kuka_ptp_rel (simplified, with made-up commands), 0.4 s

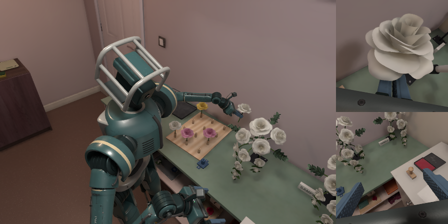R joints 24 48 -4 136 69 -75 6, 439 -176 412, 63 59 -51, 68 -73 0, 110. L joints -27 54 34 99 54 -41 12, 443 608 244, 80 22 -56, 32 -94 9, 4. Torso joints 483. Base. Camera 451 -627 1147, -31 73 -61, 92 40 2

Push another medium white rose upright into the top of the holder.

L: PTP_REL {A1 10.12, A2 8.49, A3 -5.60, A4 -4.11, A5 31.09, A6 -3.85, A7 -23.51}
L: GRIP(0.4)
